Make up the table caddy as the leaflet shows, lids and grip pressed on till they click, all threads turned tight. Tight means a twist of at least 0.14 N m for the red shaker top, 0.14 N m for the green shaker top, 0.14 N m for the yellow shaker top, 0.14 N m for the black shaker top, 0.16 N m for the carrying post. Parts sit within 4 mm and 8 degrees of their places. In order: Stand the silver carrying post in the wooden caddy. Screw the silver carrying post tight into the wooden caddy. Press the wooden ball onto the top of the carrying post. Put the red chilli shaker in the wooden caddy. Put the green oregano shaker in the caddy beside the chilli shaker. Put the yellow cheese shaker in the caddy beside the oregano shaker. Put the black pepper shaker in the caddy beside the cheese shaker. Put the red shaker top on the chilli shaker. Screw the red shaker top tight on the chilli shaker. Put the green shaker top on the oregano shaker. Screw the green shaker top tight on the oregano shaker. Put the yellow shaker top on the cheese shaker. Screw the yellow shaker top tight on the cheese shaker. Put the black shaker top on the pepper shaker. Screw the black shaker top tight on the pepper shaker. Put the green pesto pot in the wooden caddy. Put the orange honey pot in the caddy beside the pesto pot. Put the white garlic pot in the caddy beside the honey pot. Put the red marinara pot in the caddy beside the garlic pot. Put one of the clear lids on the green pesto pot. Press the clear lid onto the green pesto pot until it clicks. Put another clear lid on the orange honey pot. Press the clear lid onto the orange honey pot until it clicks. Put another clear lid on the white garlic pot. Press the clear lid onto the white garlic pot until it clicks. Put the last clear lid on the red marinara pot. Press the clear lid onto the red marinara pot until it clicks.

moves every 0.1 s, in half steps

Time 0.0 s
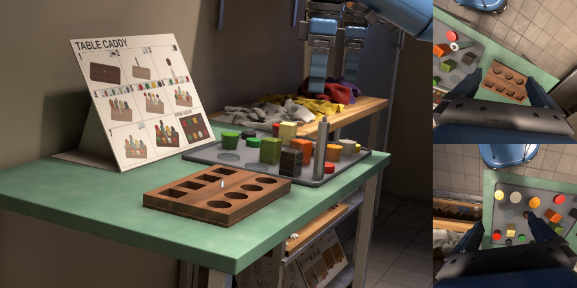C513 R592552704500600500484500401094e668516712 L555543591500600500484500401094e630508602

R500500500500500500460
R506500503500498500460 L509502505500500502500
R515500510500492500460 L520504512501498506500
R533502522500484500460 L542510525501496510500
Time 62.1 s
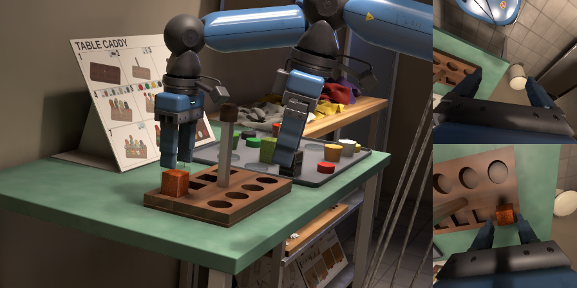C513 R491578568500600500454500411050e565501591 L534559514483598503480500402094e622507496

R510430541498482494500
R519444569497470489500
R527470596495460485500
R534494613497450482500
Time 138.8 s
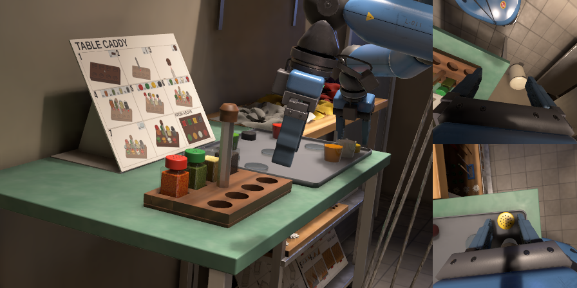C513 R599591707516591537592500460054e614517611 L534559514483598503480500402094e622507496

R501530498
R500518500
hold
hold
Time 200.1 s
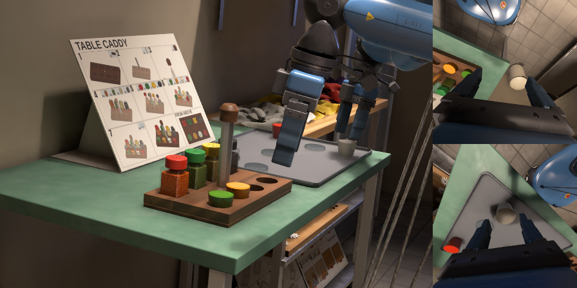C513 R592587692484599493537500407062e614517618 L534559514483598503480500402094e622507496

R501532498
R499530498
R500518500
hold
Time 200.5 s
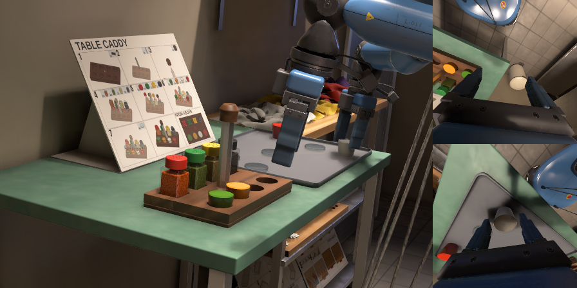C513 R592592692484599493537500407062e613517619 L534559514483598503480500402094e622507496

hold
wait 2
R499500498500500500482
hold
R500500500
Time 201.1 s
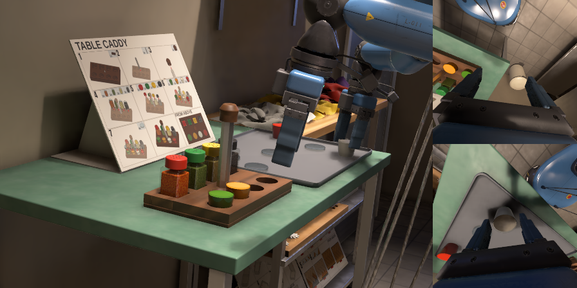C513 R592592692484599493537500407061e613517619 L534559514483598503480500402094e622507496

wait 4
R500500500500500500497
hold
hold
R500486500
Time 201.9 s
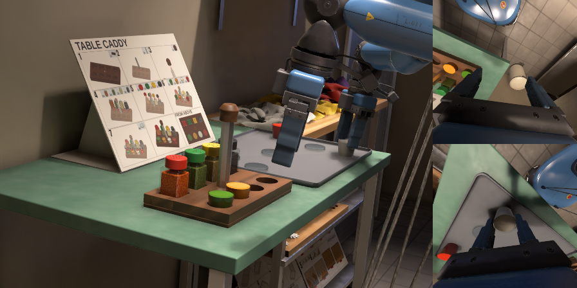C513 R592592692484599493537500407046e613517619 L534559514483598503480500402094e622507496

R495474497500502500500
R477468480502508499500
R455468461501514498500
R432472441501520496500
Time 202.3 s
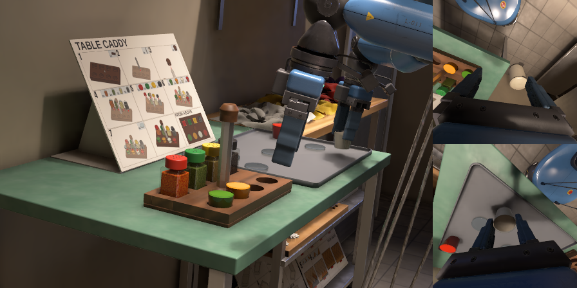C513 R587586688485599495532500405046e614517613 L534559514483598503480499402094e622507496

R417478425501524496500
R413484414501524498500
R418486410500520500500
R423488406498516501500
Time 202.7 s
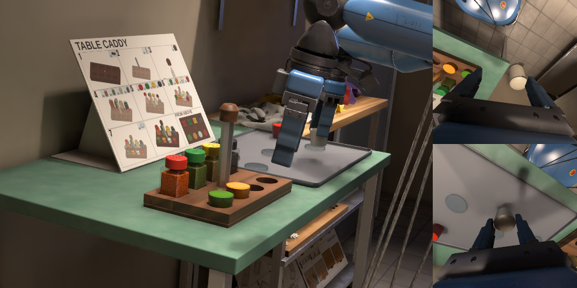C513 R569582669487599498515500401046e618517602 L534559514483598503480500402094e622507496

R427490403500512500500
R430492400500508500500
R433494395
R436496392
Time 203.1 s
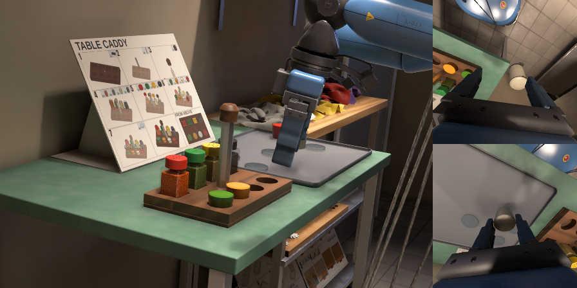C513 R553580647488599500508501400046e625517600 L534559514483598503480499402094e622507496

R440496391499498502500
R443498390497494503500
R447500388497492503500
R451500385499488502500
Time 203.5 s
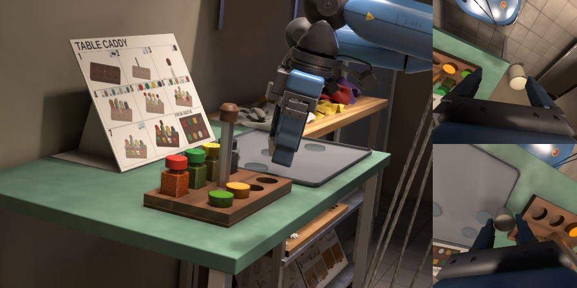C513 R542579626487599499511500401046e626517604 L534559514483598503480500402094e622507496

R452502385499486502500
R456504384497484505500
R459504385497484505500
R467508399497484503500
